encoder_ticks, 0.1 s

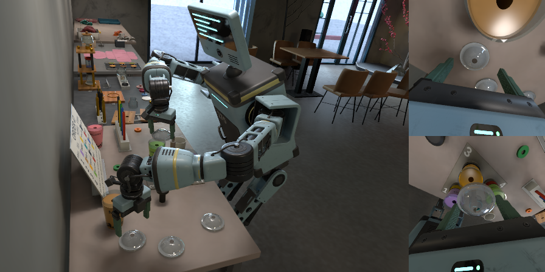R joints 134 1 -97 84 -65 95 32, 427 42 223, -13 -15 -98, 76 -65 0, 81. L joints 116 46 -100 71 94 -81 -36, 601 369 77, -1 0 -100, -87 -49 1, 101. Torso joints 412. Base. Camera 716 1095 784, -37 -81 -46, -93 37 10
3573,2055,941,3003,1306,3130,2415,81,3364,2567,909,2852,3113,1131,1641,101,412,0,0,2048

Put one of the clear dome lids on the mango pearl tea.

3536,2028,918,2994,1276,3094,2426,80,3345,2560,912,2826,3106,1151,1630,101,412,0,0,2048
